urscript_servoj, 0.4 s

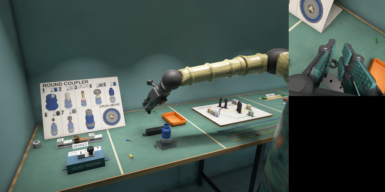R joints 99 57 76 118 49 65 75, 811 -250 150, 70 -3 -71, -3 -100 1, 17. Torso joints 587. Camera 127 358 496, 72 -62 -31, -65 -76 -2
servoj([1.7352, 0.9940, 1.3301, 2.0572, 0.8468, 1.1412, 1.3021])
rq_move(217)
set_torso([0.587])

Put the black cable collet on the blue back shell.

servoj([1.7779, 1.0470, 1.3438, 2.2666, 0.8563, 1.2560, 1.3868])
rq_move(223)
set_torso([0.585])
